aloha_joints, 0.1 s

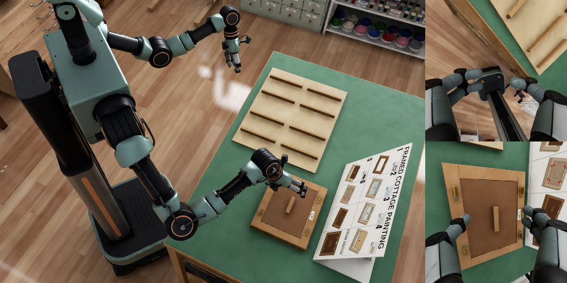R joints 5 45 104 33 -82 59, 530 -474 898, 41 -17 -90, 56 -73 39, 91, tips 0 -54 146, 12 53 147, -12 54 147. L joints 47 -6 62 17 -110 90, 622 109 926, -6 -33 -94, -16 -93 33, 41, tips 0 30 129, 12 -29 131, -12 -29 131. Torso joints 722. Base. Camera 37 -912 2153, 23 50 -84, 90 -44 -2
[0.819, -0.101, 1.079, 0.289, -1.916, 1.572, 0.33, 0.000, 0.030, 0.129, 0.012, -0.029, 0.131, -0.012, -0.029, 0.131, 0.093, 0.790, 1.808, 0.577, -1.433, 1.023, 0.72, 0.000, -0.054, 0.146, 0.012, 0.053, 0.147, -0.012, 0.054, 0.147, 0.722, 0.000, 0.000, 0.000]

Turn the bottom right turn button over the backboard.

[0.817, -0.101, 1.082, 0.289, -1.918, 1.572, 0.33, 0.000, 0.029, 0.129, 0.012, -0.029, 0.131, -0.012, -0.028, 0.131, -0.067, 0.902, 1.940, 0.537, -1.410, 1.143, 0.73, 0.000, -0.054, 0.146, 0.012, 0.054, 0.147, -0.012, 0.054, 0.147, 0.722, 0.000, 0.000, 0.000]
